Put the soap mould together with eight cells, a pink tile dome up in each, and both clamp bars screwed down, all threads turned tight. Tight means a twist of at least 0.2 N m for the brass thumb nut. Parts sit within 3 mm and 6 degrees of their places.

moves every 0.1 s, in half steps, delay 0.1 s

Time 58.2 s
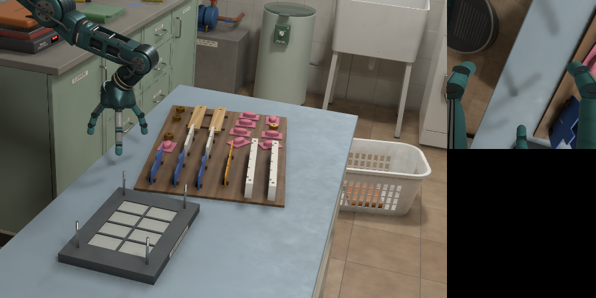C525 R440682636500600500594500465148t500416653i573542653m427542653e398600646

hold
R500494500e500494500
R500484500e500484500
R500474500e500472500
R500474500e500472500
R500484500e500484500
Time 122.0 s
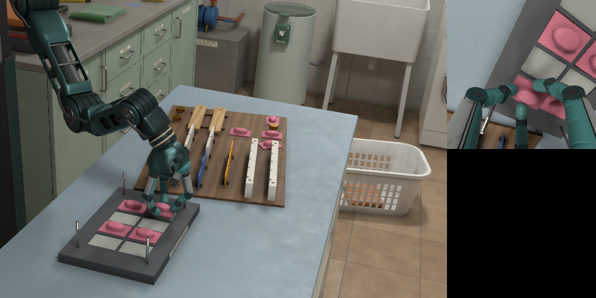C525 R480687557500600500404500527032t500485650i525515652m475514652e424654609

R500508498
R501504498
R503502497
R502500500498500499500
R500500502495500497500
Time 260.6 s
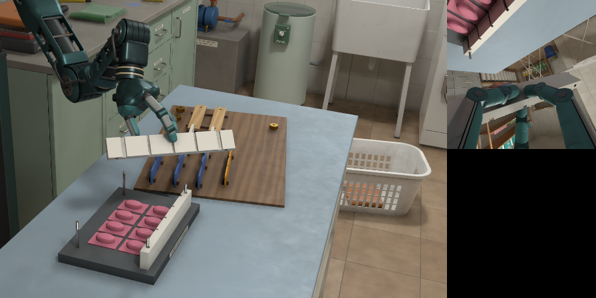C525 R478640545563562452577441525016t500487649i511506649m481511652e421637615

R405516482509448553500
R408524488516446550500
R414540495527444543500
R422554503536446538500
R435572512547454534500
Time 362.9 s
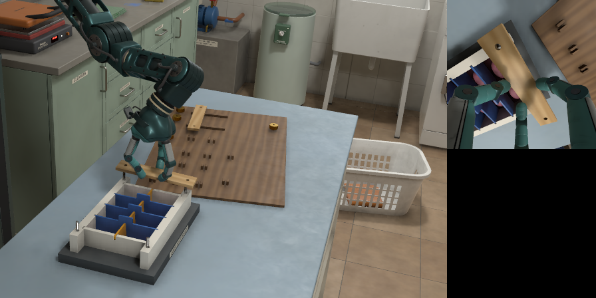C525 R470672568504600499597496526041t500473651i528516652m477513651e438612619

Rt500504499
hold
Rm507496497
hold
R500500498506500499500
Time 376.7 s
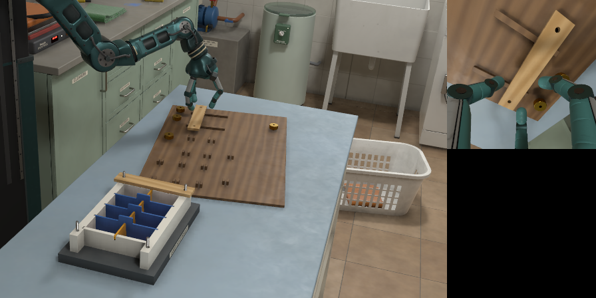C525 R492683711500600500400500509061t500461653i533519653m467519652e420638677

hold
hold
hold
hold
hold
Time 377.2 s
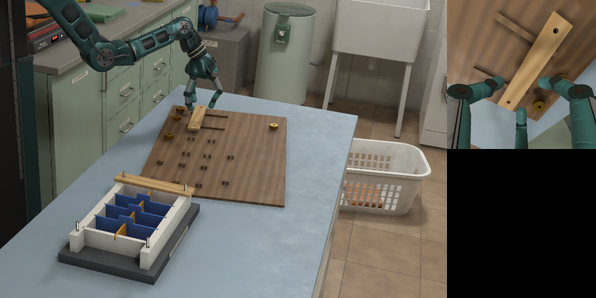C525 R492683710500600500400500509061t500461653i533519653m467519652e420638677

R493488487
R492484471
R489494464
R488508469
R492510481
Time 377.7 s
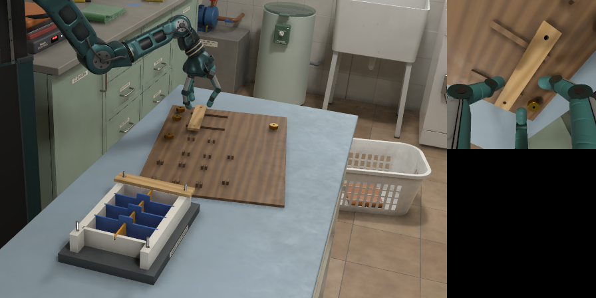C525 R490682705500600500400500509061t500461653i533519653m467519652e417640673

hold
R500500500
hold
R500502500
R500520497
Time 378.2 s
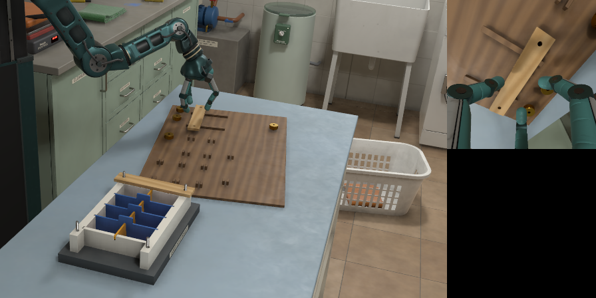C525 R490683704500600500400500509061t500461653i533519653m467519652e417641673

R502536496499502498500
R503542498
R502538499
R500524500
hold
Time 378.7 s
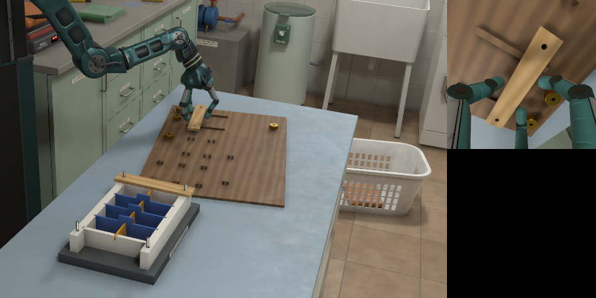C525 R490690703500600500401500510061t500461653i533519653m467519652e416641672

hold
hold
Rt500506500i495497500m505497500
Rt500511500i491495500m509495500
Rt500504499i496497499m504498499
Rt500506498i492495498m507496498
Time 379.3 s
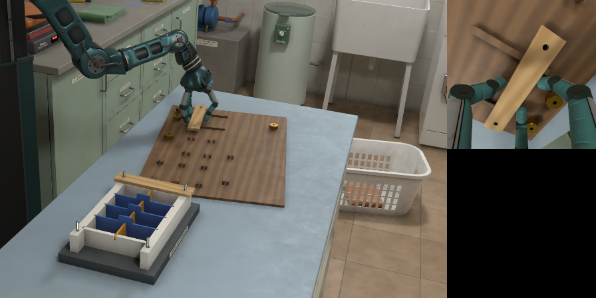C525 R490691703501600500401501510050t500467653i529517653m471517653e416641672

Rt500509496i490494495m510494496
Ri491495497m509495497
R500494500t500511497i493495498m508495498
R500482500t500511497i495496499m505496499
R500464500i495496499m504496499
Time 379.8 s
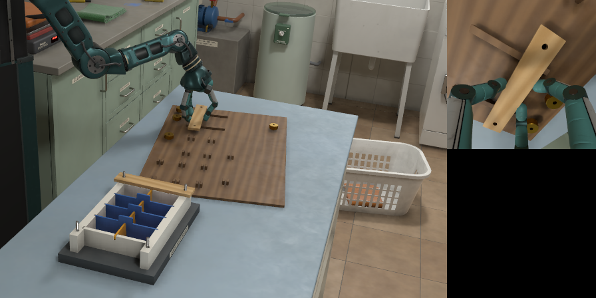C525 R490691703500600500401500510043t500466652i524514651m476514651e416642672

R500446500i495496498m504496498
R500450500i496495498m504496498
R500472500i496495498m504495498
Ri496495498m503495498
Ri496494498m503495498
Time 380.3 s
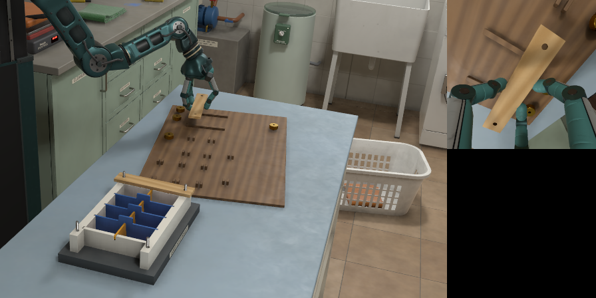C525 R490681703501600500401501510043t500466652i524514651m476514651e417641673

Ri497494498m503494498
R502486499i497494498m503494499
R504460495i497494498m502494499
R513432483500506500500i497493498m502494499
R525416462500512500500i498493498m502493498
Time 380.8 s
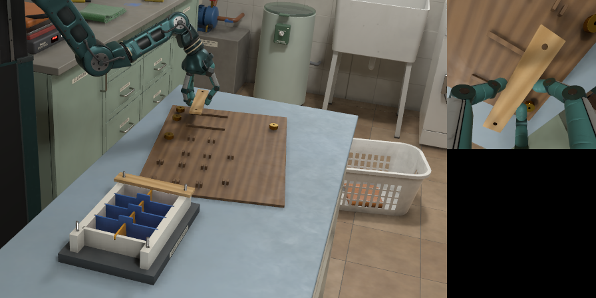C525 R491674702501600500401501511044t500466652i524514651m476514651e419639673

R538414440500520500500i498493498m502493498
R546428420498524501500i498493499m502493499
R548448406498528501500i498493499m501493499
R548462396498530501500i498493499m501493499
R546472393500530500500i498493499m501493499
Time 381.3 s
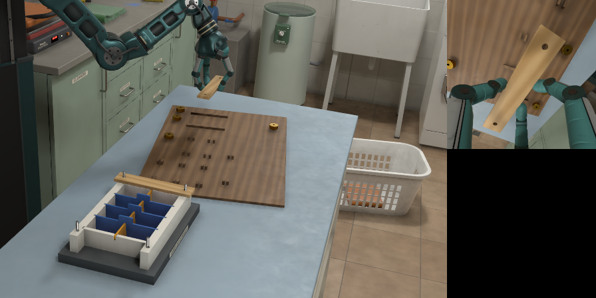C525 R502658681500600499406500533044t500466652i524514651m475514651e431633669

R541478392499530498500i498493498m501493498
R534486387499530498500i498493498m501493498
R530492385499530498500i498493498m501493498
R525496384499530498500i499493499m501493499
R519496383497530500500i499493499m501493499
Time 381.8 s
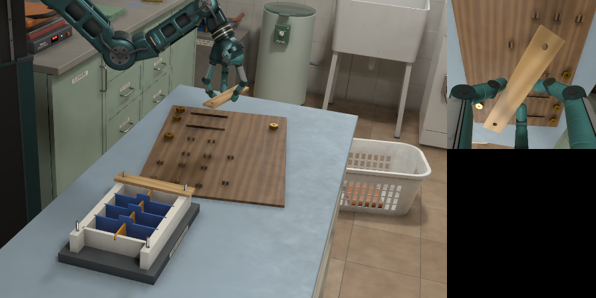C525 R511654652501600499418501557044t500466652i524514651m475514651e439628657

R512498383497530500500i498493499m501493499
R507498384499530498500i498493498m501493499
R502500380499530498500i498493498m501493499
R497500379499528498500i498493498m501493499
R491498381499528498500i499493499m501493499
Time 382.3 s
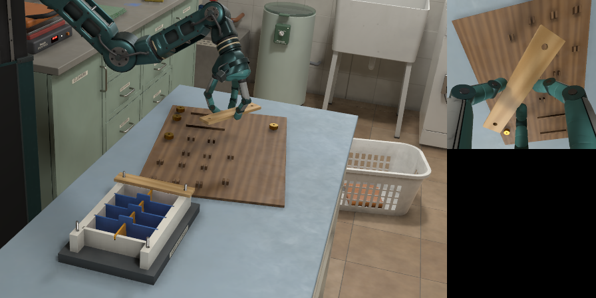C525 R513654621501600498436502577044t500466652i524514651m475514651e442625643

R485498383497530500500i499493499m501493499
R480498384497530500500i499493499m501493499
R476498384499528498500i498493499m501493499
R470500386500528500500i498493499m501493499
R464500385498528501500i498493499m501493499
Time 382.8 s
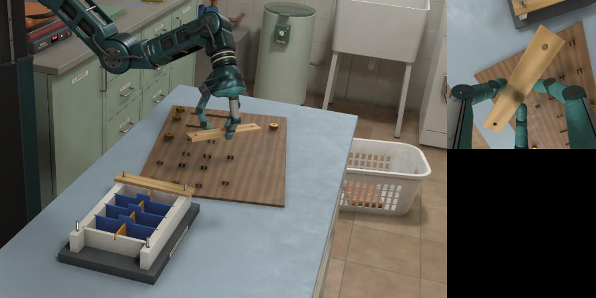C525 R508654594501600498455502589044t500466652i524514652m475514651e442622632

R461498388497528500500i498493498m501493499
R456498391499528498500i498493498m501493499
R450498393499528498500i498493498m501493499
R446500394498526501500i499493499m501493499
R441500397498526501500t500511497i492496497m508495497
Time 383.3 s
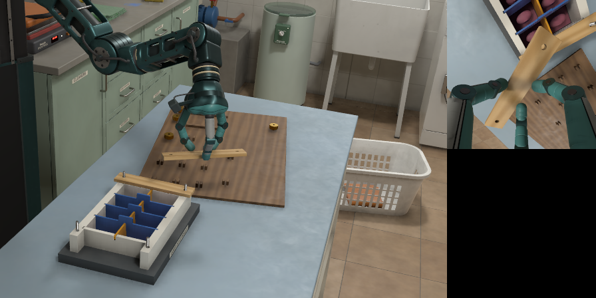C525 R497654565500600497479503598042t500468652i523514651m476514651e440618617

R438500400497526500500
R432502401497528500500
R428500404497528500500
R425502409500526500500
R422504413500526500500
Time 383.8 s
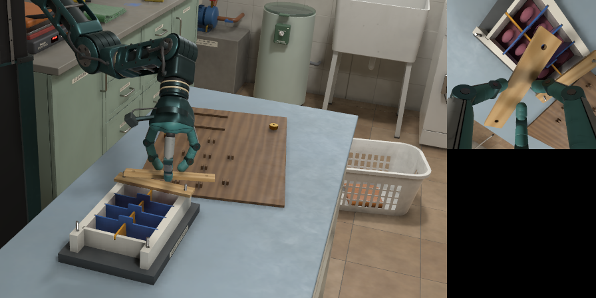C525 R478654537499600497505503600041t500468652i523513651m477513651e432612601

R419506415498526501500
R414508419497526500500
R423514430497522500500
R439524450498516501500
R463522470500510500500
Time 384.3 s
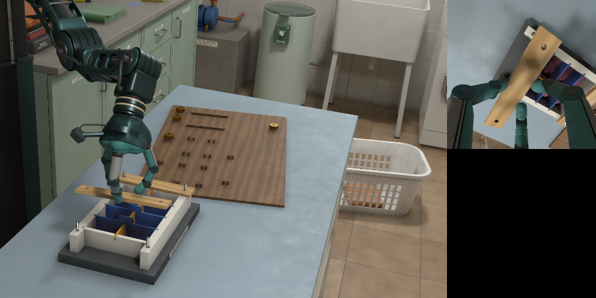C525 R458658518499600496525504597041t500468652i523513651m477513651e424608590

hold
R499502498
R502500503498500501500
hold
R500500500
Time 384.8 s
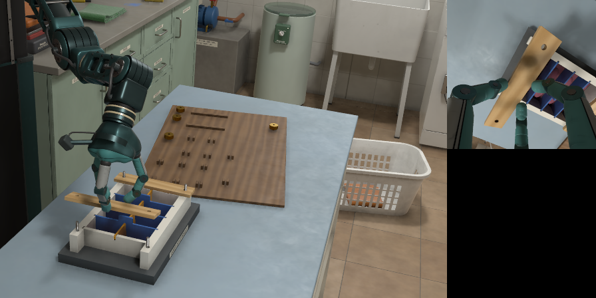C525 R456659517498600496527504596041t500468652i523513651m477513651e423608590

R499504498
R500518500e500518500
R500534500e500536500
R501548502e500548500
R500548500e500546500
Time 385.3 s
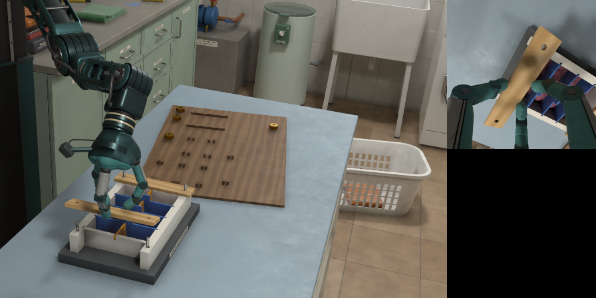C525 R456666517498600496527504596041t500468652i523513651m477513651e423614590

R500542500e500544500
R500526500e500534500
R500510500
hold
hold
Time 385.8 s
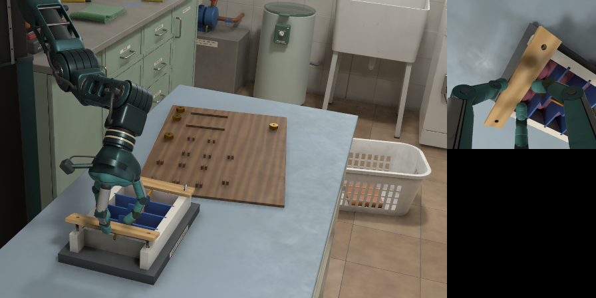C525 R456672517498600496527504596041t500468652i523513651m477513651e424620590

hold
hold
R499498498506500498500
R499496498510500497500
R498494497514500495500
R498498497512500496500
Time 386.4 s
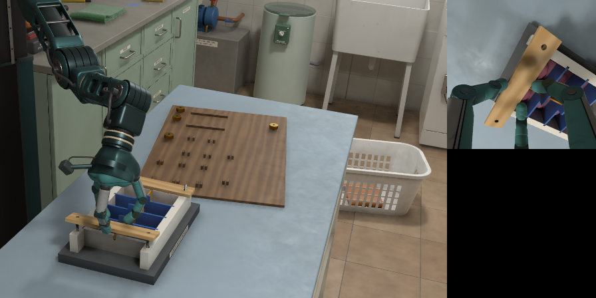C525 R456671517500600501527499596041t500468652i523513651m477513651e423616587

R498498497509500499500
R500502500
R501504502
R501506502
R500506500
